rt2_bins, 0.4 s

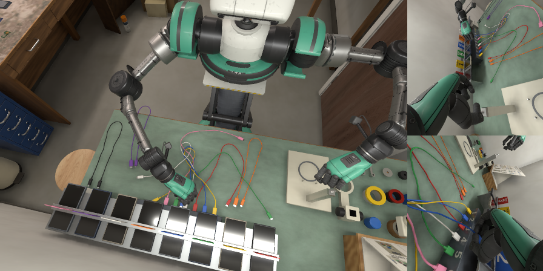R 579 -104 115, 46 2 -89, 0 100 3, 0, tips 18 39 104, 20 52 106, 6 44 70, -10 40 63, -21 40 57. L 442 360 231, 33 16 -93, -42 91 0, 14, tips 17 -27 106, 17 -67 108, 7 -44 74, -10 -40 66, -21 -39 60. Base. Camera 669 -9 909, -41 -9 -91, -20 98 0

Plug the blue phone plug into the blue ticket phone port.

0 130 128 128 128 127 128 255 127 119 133 127 136 133 128 128 125 128 128 126 128 128 126 128 128 128 128 128 128 217 128 128 128 128 128 128 128 128 128 128 128 128 128 128 128 128 128 128
